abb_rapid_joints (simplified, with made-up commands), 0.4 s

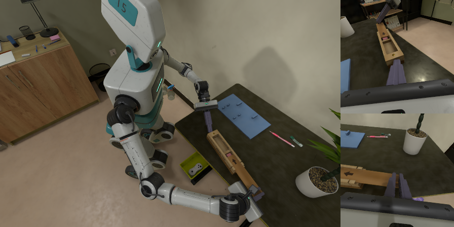R joints 44 40 -14 69 -105 69 -43, 680 -342 62, 63 49 -60, 62 -79 1, 11. L joints 35 32 -51 119 -126 53 -3, 447 -55 34, 34 -77 -53, -91 -41 0, 0. Torso joints 217. Base. Camera 358 -596 855, -16 59 -79, 97 23 -2
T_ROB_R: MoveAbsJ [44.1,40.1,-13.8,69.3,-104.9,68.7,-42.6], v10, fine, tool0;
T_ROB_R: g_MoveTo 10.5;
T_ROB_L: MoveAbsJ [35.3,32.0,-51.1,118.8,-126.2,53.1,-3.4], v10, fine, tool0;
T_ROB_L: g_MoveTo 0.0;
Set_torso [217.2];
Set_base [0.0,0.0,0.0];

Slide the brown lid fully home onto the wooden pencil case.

T_ROB_R: MoveAbsJ [35.7,41.2,-12.6,85.2,-107.5,68.1,-32.0], v200, fine, tool0;
T_ROB_R: g_MoveTo 0.0;
T_ROB_L: MoveAbsJ [35.3,31.8,-51.1,118.5,-126.3,53.0,-3.4], v10, fine, tool0;
Set_base [0.0,0.1,0.0];
